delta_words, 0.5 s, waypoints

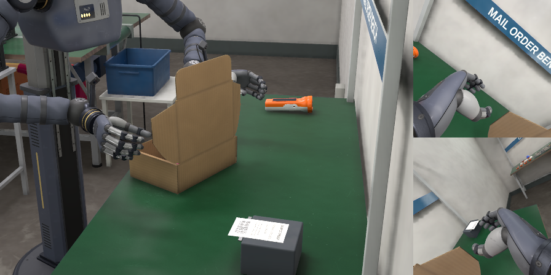R -157 528 1323, 96 21 -18, -16 -9 -98, 48, tips 15 15 125, 21 78 125, 4 78 126, -13 79 122, -28 81 109. L 133 529 1703, 42 22 -88, -91 8 -41, 48, tips 15 -15 124, 21 -78 126, 4 -79 125, -12 -79 122, -28 -81 109. Base. Camera 1478, 0 37 93, 100 1 0

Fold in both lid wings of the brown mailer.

R right 2 near 2 tipaway 0t500500500i500500500m500501500r500499500l500500500 L right 3 up 1 tipaway 0 open 1t500500500i500500500m500500500r500500500l500500500
